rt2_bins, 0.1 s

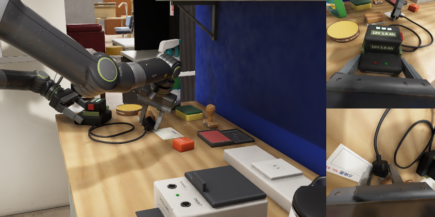R 652 -341 881, 12 38 -92, -23 91 35, 42. L 651 -85 873, 19 -82 -55, -97 -22 0, 100. Camera -389 -915 1264, 86 43 -27, 45 -89 -1

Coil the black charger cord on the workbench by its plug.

0 128 128 129 120 128 128 220 128 128 128 128 128 128 58
